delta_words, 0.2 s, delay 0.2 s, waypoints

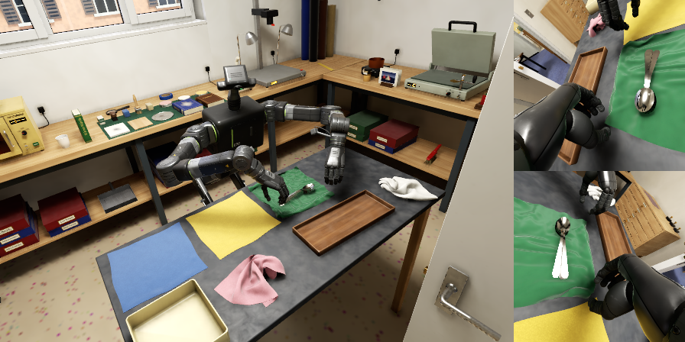R 13 735 940, -1 100 0, 100 1 -4, 29, tips 15 25 124, 21 68 125, 4 69 125, -12 70 122, -28 72 109. L 249 744 1061, 0 100 2, 34 -2 94, 30, tips 15 -25 124, 21 -69 125, 4 -71 125, -12 -70 121, -27 -74 109. Base. Camera 823, -4 54 84, 100 8 0

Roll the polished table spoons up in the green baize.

R right 33 down 30 near 12 ccw 21 open 1t500500501i500500500m500500500r500500500l500500500 L left 5 down 24 near 22 tipnear 1 cw 24 tipleft 1 close 1t500501500i500499500m500501500r500500500l500501500 B501500500
